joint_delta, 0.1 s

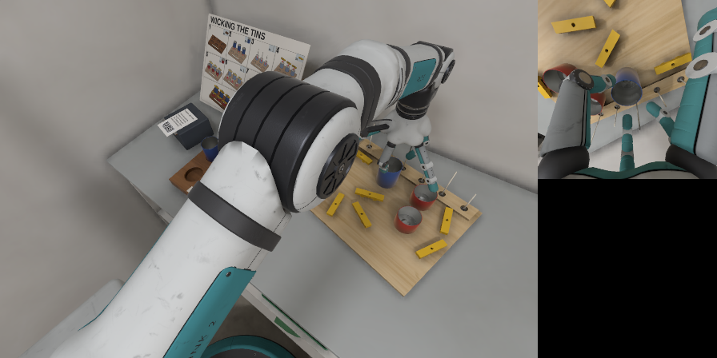R joints -4 62 53 0 65 4, 772 48 101, 0 0 -100, 100 0 0, 65, tips 0 -40 147, 113 -37 129, 24 33 146, -24 33 147, -113 -37 129. Torso joints 712. Base. Camera 269 -102 672, 36 49 -80, 70 -71 -12

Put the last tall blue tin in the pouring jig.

R500504503500493500499t500502499i500500500m500500500r501500500l500500500 B500500500
